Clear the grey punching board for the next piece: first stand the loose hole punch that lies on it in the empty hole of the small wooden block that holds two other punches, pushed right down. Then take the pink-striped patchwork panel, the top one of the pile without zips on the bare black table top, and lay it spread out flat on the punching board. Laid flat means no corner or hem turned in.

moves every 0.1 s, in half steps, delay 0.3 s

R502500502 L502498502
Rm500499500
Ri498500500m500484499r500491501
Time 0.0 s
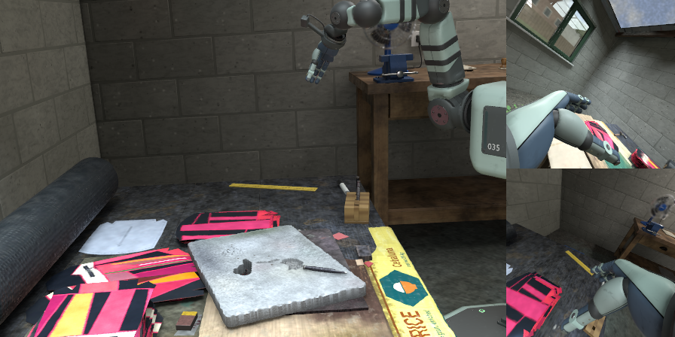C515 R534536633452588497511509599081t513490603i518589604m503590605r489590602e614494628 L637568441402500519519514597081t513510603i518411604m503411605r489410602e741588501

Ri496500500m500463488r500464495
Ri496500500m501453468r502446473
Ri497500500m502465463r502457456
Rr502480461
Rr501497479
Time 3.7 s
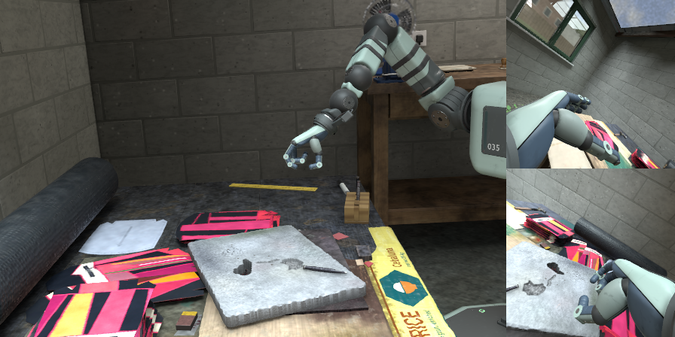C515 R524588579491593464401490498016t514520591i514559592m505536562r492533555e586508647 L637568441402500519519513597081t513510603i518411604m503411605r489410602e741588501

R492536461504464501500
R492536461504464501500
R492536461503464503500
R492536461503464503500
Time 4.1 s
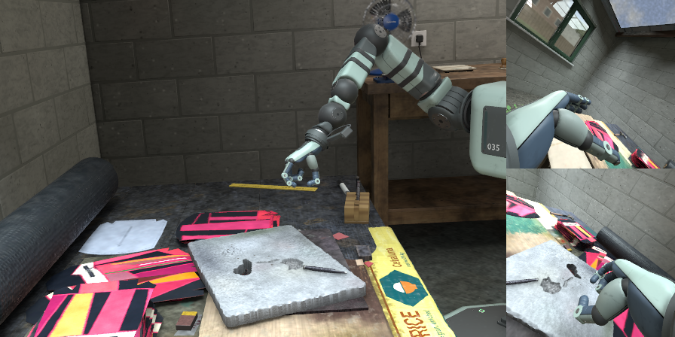C515 R522596570501594466405490471016t514520591i514559592m505536562r492533555e579515645 L637568441402500519519513597081t513510603i518411604m503411605r489410602e741588501

R492536459506464501500
R492536459506464501500
R492536459504464501500
R492536461504464501500
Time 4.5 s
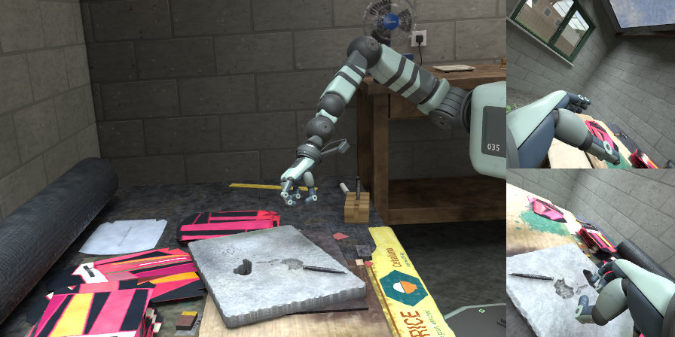C515 R520605562508595471417491446016t514520591i514559592m505536562r492533555e573522639 L637568441402500519519513597081t513510603i518411604m503411605r489410602e741588501

R492536461504464501500
R492536459504464501500
R494532464504468501500
R495530468504470501500
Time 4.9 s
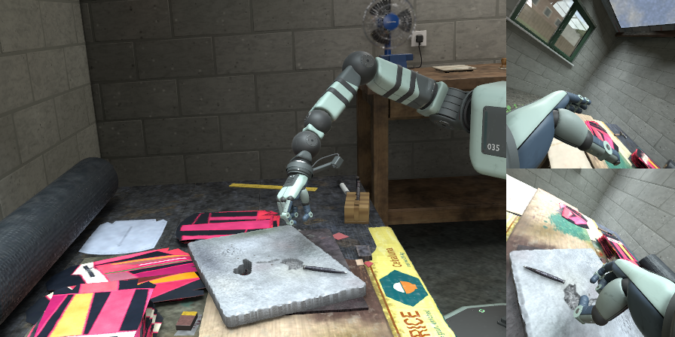C515 R518613553515596478435493425016t514519591i514559592m505536562r492533555e568531630 L637568441402500519519513597081t513510603i518411604m503411605r489410602e741588501

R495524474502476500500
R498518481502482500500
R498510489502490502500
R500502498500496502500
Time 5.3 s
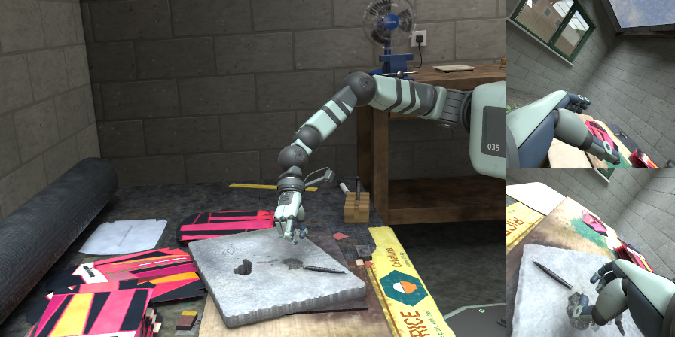C515 R517620545519597486455496411016t514519591i514559592m505536562r492533555e565544620 L637568441402500519519513597081t513510603i518411604m503411605r489410602e741588501

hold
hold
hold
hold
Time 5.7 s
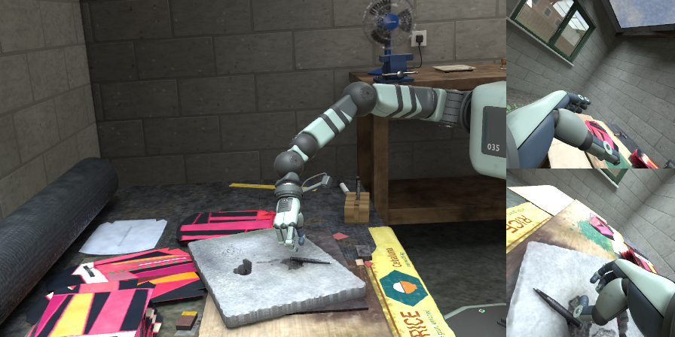C515 R517622543519597488461496408016t514519591i514559592m505536562r492533555e565550616 L637568441402500519519513597081t513510603i518411604m503411605r489410602e741588501

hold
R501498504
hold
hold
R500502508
